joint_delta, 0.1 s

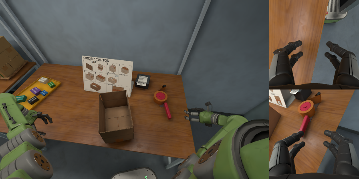R joints 64 -20 49 72 90 -121 69, 406 -441 115, 66 33 -68, 22 -94 -25, 56, tips 18 -36 146, 18 36 147, -18 36 147, -18 -36 147. L joints 39 44 5 45 62 -144 13, 484 494 88, -19 -25 -95, -98 14 16, 67, tips 18 41 146, 18 -41 147, -18 -42 147, -18 41 147. Torso joints 721. Base. Camera 109 -13 804, 63 -12 -77, -18 -98 0

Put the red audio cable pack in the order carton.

R500500500500500500500499t500499500i500500500m500500500r500500500 L516489486556441546367501t500500500i500500500m500500500r500500500 B500500500
